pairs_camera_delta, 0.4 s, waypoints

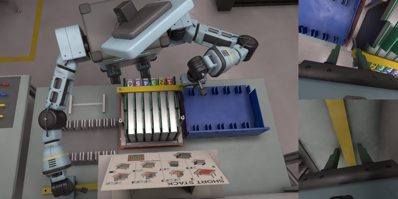R -392 469 1259, -1 36 93, 9 93 -36, 49. L 200 -58 1180, -1 37 93, -99 14 -7, 44. Base. Camera 2119, 1 -37 -93

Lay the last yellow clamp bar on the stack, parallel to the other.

R: position x=+0 y=+0 z=+0 rotation rx=-0.1 ry=+0.0 rz=+0.0 grip=-37 | L: position x=+0 y=+0 z=+0 rotation rx=+0.1 ry=+0.1 rz=+0.0 | base forward=+0 left=+0 turn_left=+0.0
